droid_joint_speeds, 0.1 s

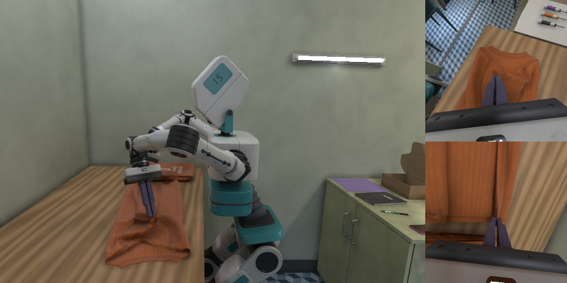R joints 121 42 -116 113 -91 66 -28, 507 -169 43, 37 5 -93, 92 13 37, 5. L joints 130 43 -125 110 -66 108 -4, 351 326 88, -28 44 -85, 85 53 -1, 3. Torso joints 202. Base. Camera 195 1207 518, -6 -98 -19, -100 5 3

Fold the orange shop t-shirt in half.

[-0.01, 0.06, -0.03, 0.15, -0.17, -0.07, 0.14, 0.98, -0.08, 0.12, -0.05, 0.13, 0.00, -0.14, 0.23, 1.00, 0.000, 0.000, 0.000, 0.00]
